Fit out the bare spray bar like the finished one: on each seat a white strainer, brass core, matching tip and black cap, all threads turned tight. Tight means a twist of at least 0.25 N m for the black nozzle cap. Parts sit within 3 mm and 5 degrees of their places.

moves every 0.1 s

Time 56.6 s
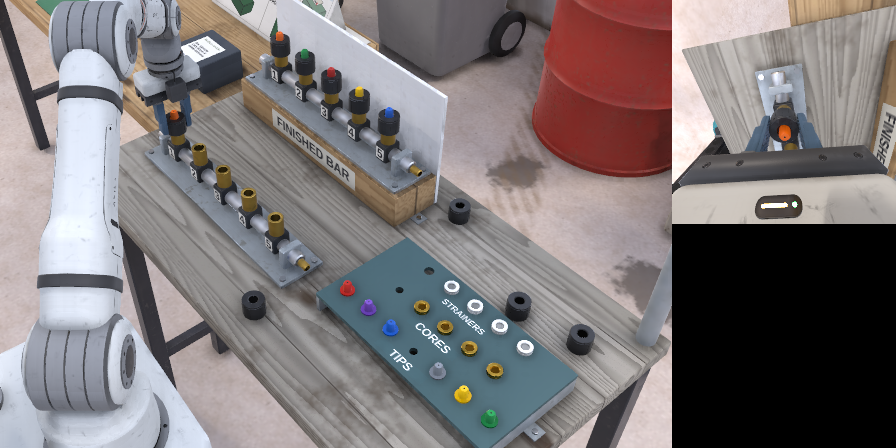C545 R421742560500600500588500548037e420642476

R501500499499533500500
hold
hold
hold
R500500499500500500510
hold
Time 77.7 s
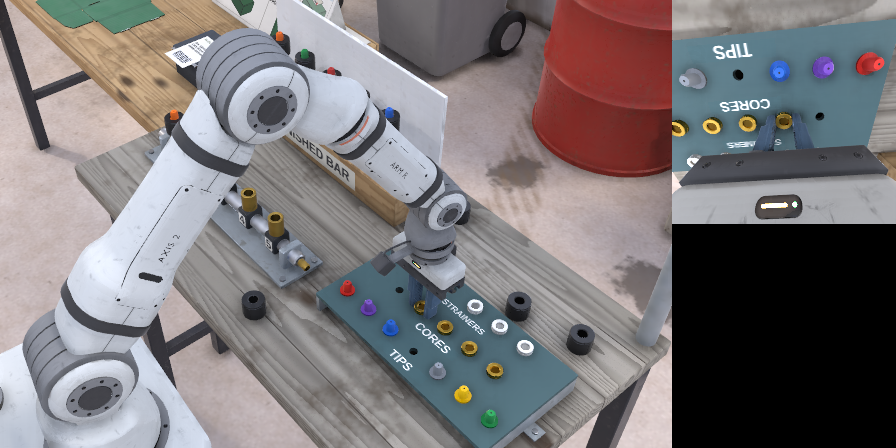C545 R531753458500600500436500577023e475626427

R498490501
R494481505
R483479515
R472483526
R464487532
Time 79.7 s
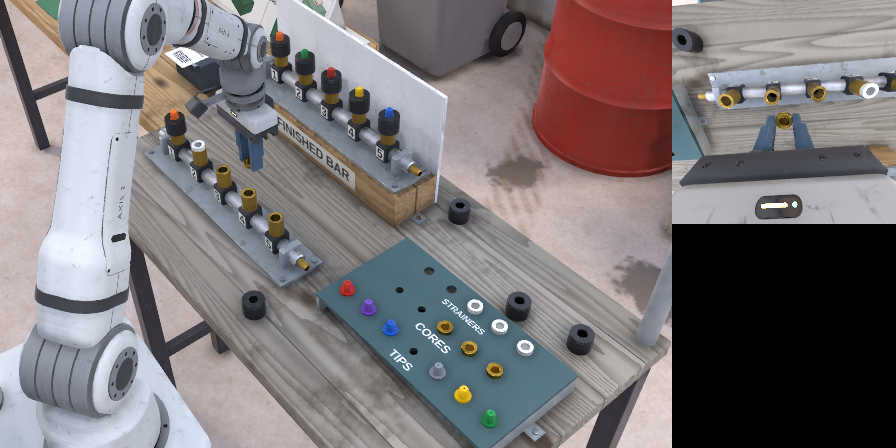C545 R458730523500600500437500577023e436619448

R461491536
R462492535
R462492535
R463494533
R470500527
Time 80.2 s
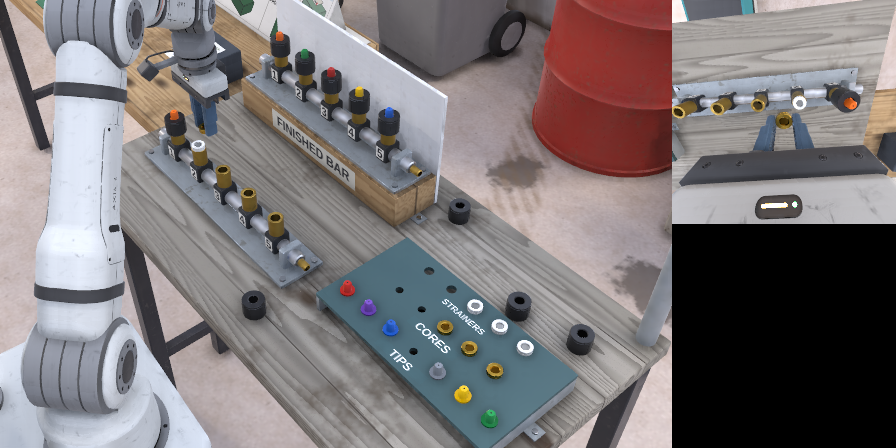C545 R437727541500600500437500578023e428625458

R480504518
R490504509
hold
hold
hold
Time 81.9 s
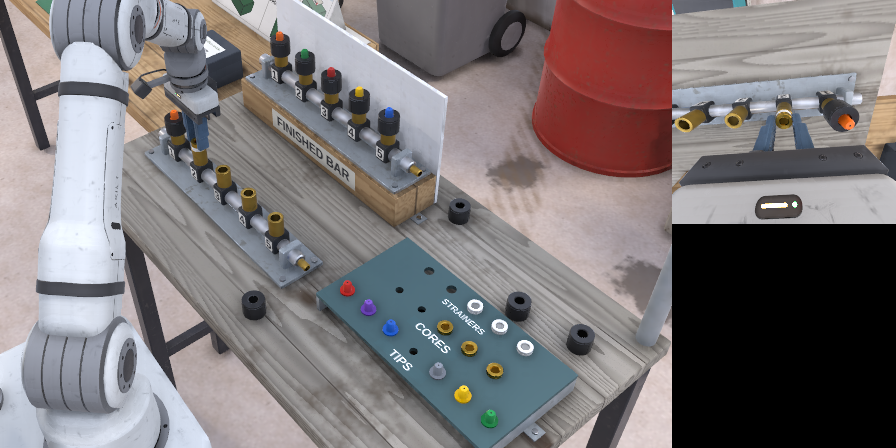C545 R434739544500600500437500578023e426631465

R500500500
hold
hold
hold
hold
hold
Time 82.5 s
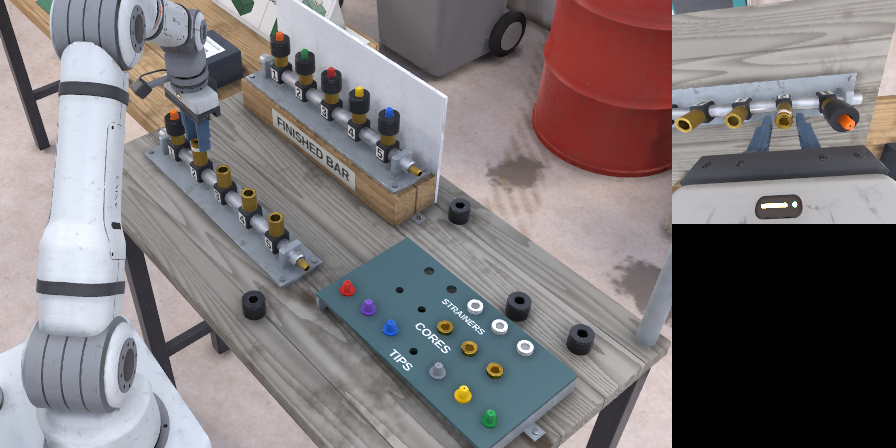C545 R434739544500600500437500578034e426631465

R501490498
R505481495500500500490
R515482483
R525491470
R531497462
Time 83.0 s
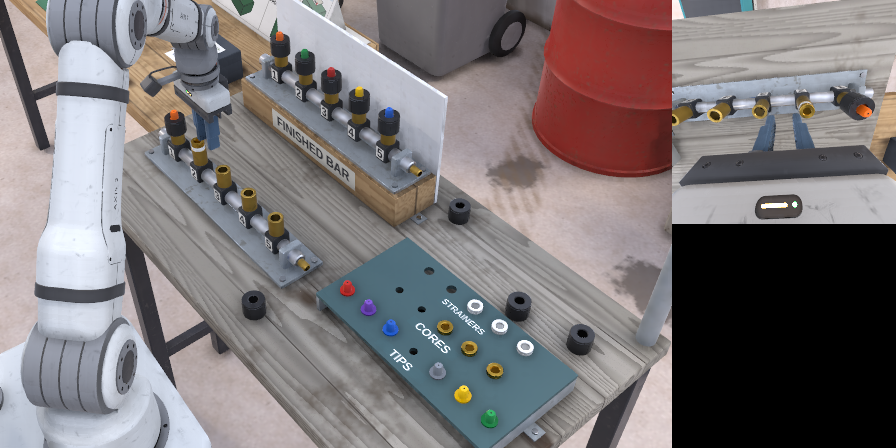C545 R442732535500600500437500578024e429625458

R533500459
R534502459
R535502459
R535502459
R534502458
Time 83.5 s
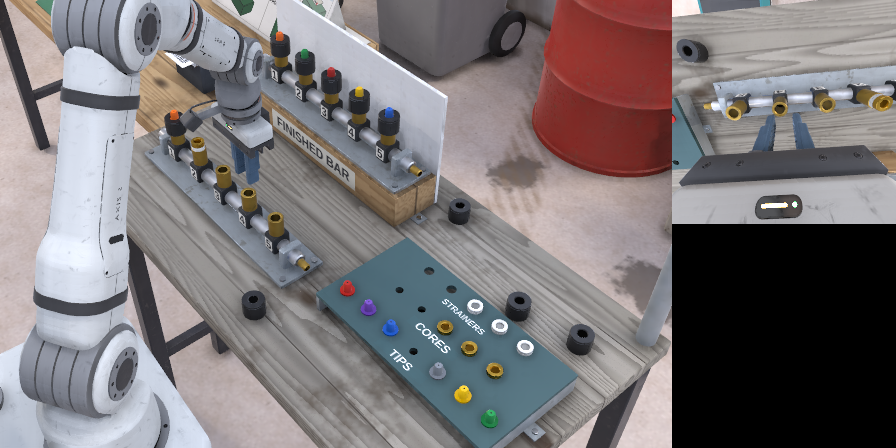C545 R460733513500600500437500578024e436618445

R534502458
R535502459
R535502459
R534502459
R534502459
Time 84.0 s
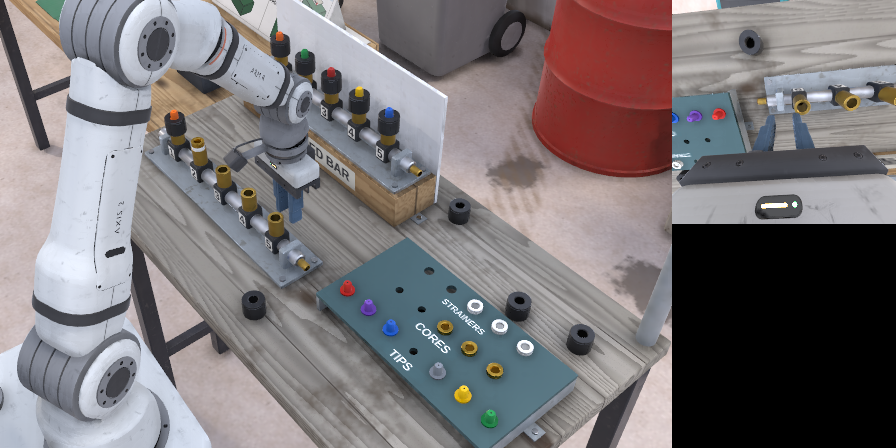C545 R479735491500600500437500578024e442613433

R535502459
R535502459
R535502459
R534503459
R535502459
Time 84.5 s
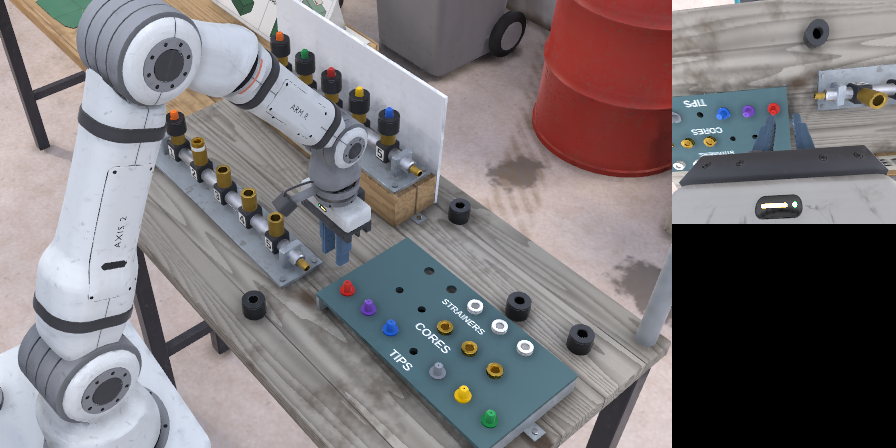C545 R498736468500600500437500578024e449612424

R535502459
R535502459
R535502459
R535502459
R536502459500499500500
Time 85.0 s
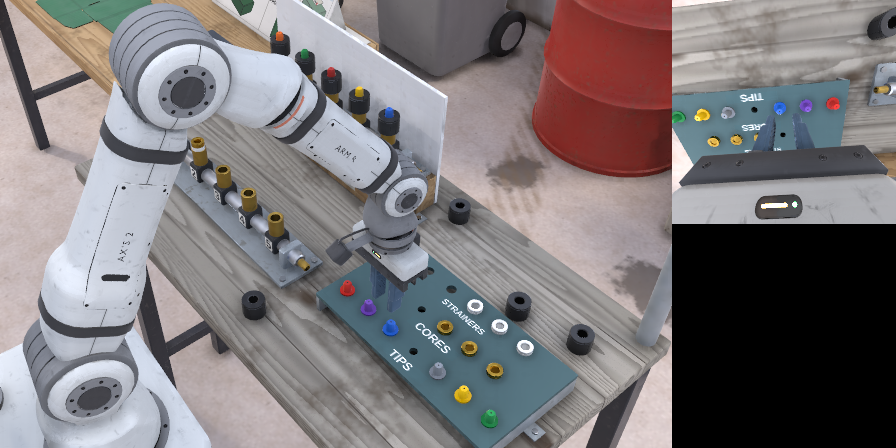C545 R517737446500600500437500578024e457613416

R536502460
R536502460
R535503459
R535503459
R536502459
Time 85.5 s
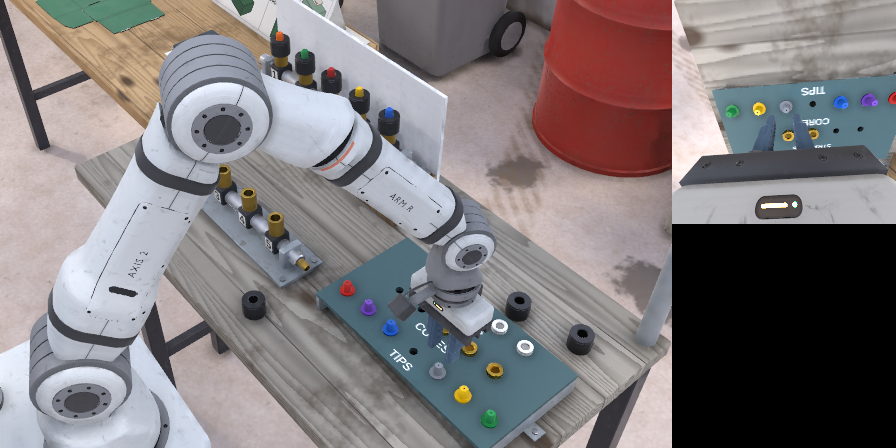C545 R537739423499600501436499577024e468617408

R536503459
R533505461
R526508470
R518510480
R509507490
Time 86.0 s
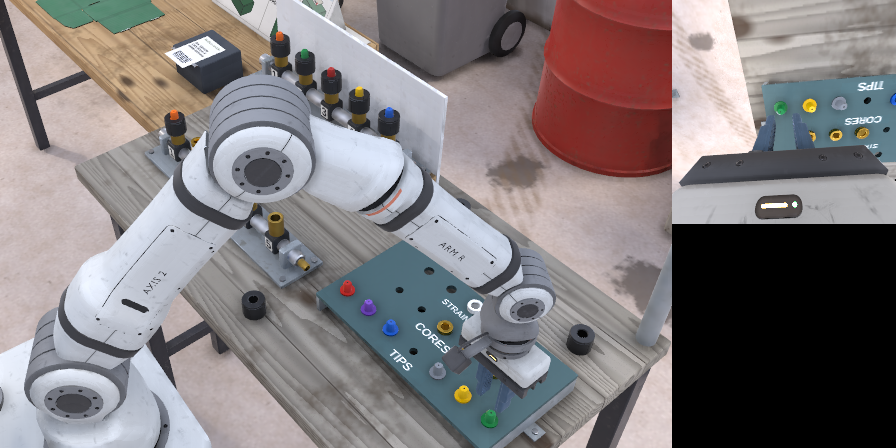C545 R551742407499600500436499577024e479623401

hold
hold
hold
hold
hold
R499507499
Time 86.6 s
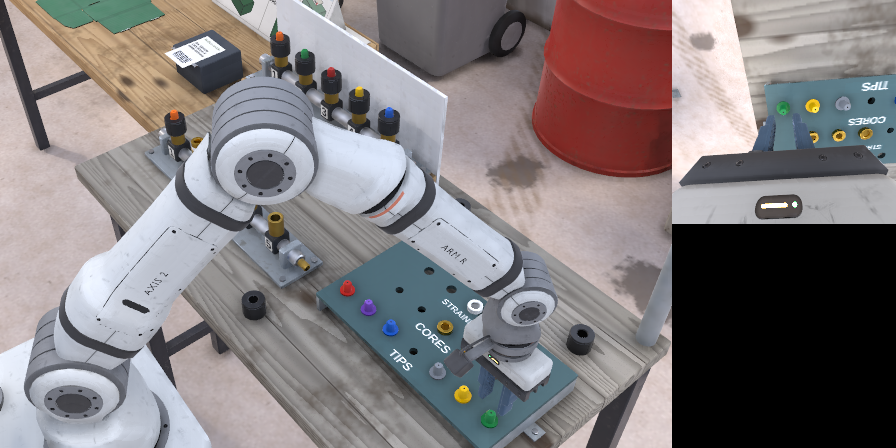C545 R551742407500600500436500577024e480624401

R499514498
R500517499
R500516500
R499514500
R500510500
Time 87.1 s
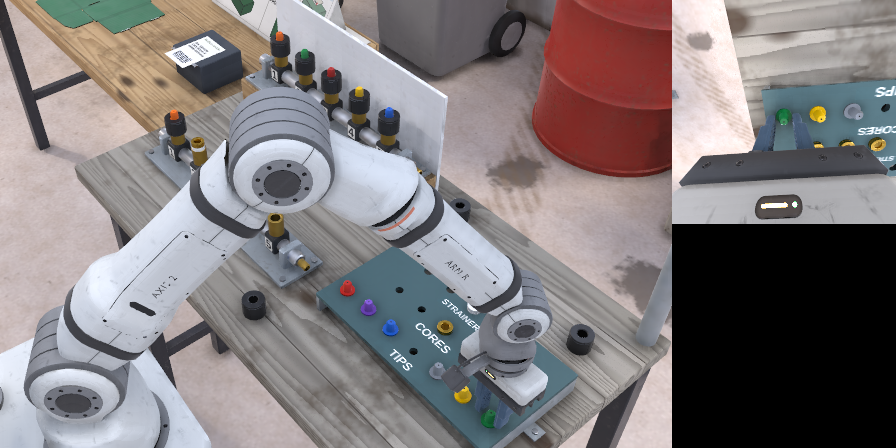C545 R551751406500600500436500577024e484627401

R500505500
R500502500
hold
R500500500500500500476
hold
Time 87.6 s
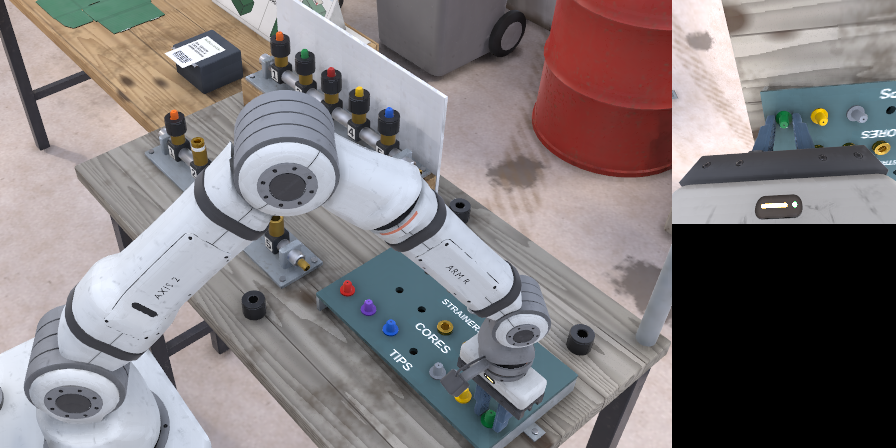C545 R551752406500600500436500577024e485628401

hold
hold
hold
hold
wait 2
R500487500
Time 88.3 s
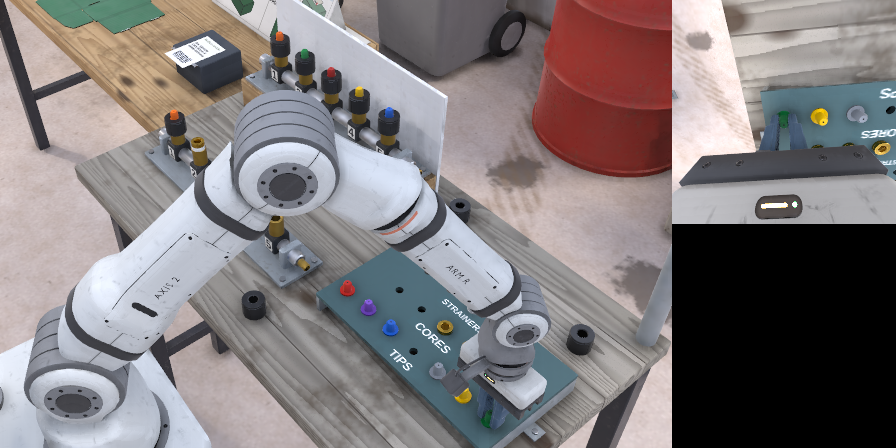C545 R551752406499600500436500577012e485628401

R498475502
R490474511
R480480523
R472486533
R466490539
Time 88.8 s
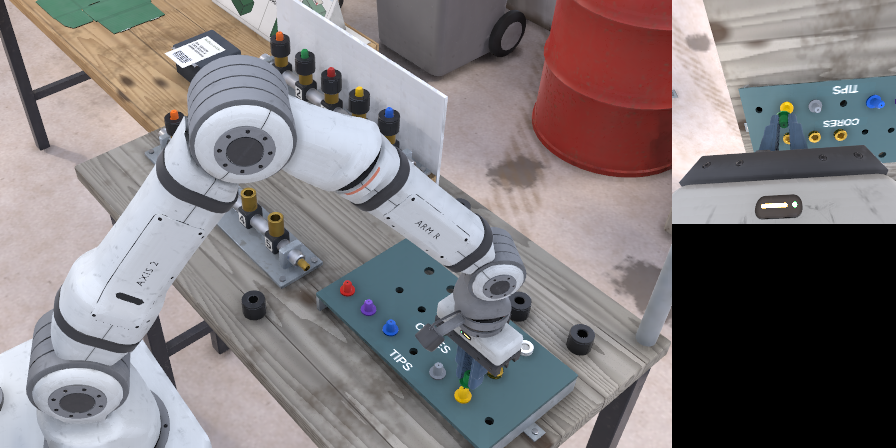C545 R541741418500600500436500577012e474620405

R465493542
R465494542
R464494542
R464493542
R465493542
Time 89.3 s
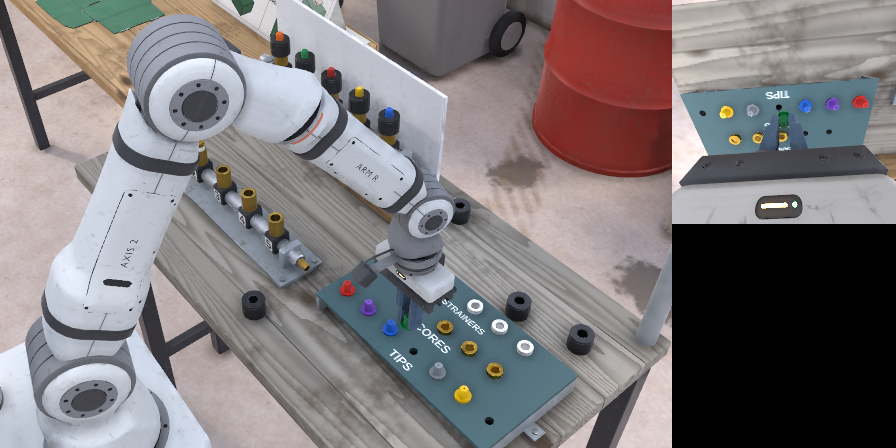C545 R522737441500600500436500577012e461614413

R465494542
R465494542
R465493542
R465494542
R465494542
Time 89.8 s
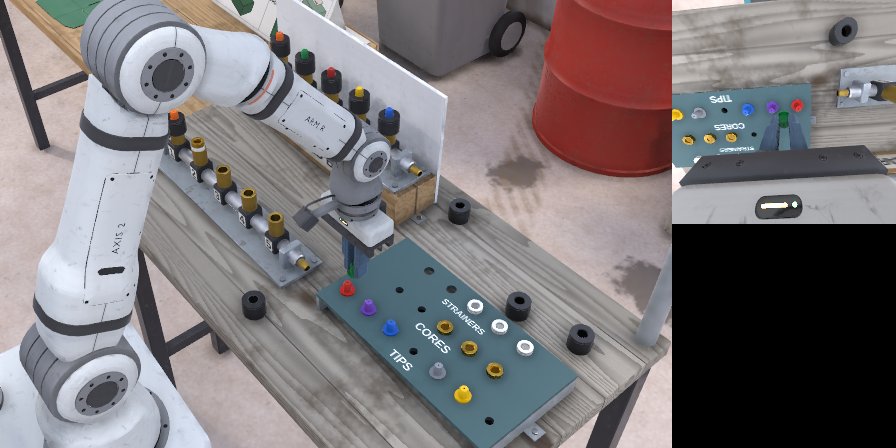C545 R502734463500600500436500577012e450611420

R465494542
R465493542
R465493543
R465494543
R465494543500501500500
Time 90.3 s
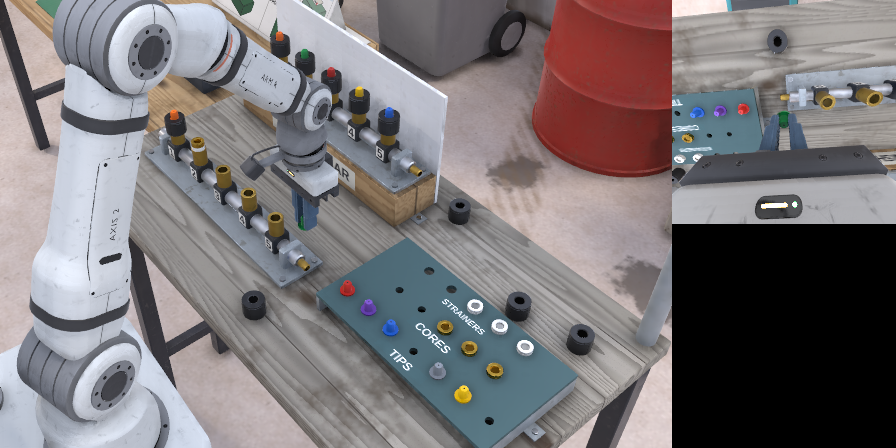C545 R483730486500600500436500577012e442611427

R465494543
R465494543
R465494543
R466493543
R466494542
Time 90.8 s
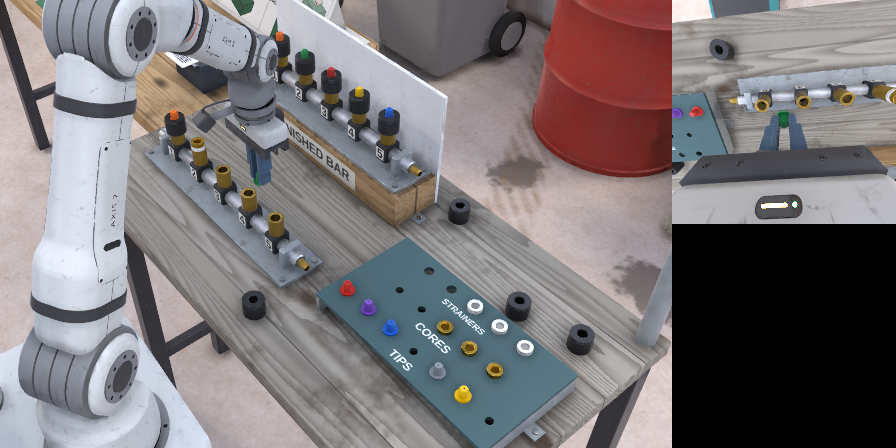C545 R464727509501600500437501578012e436614437

R465494542
R465494543
R465494543
R465494542
R465494542
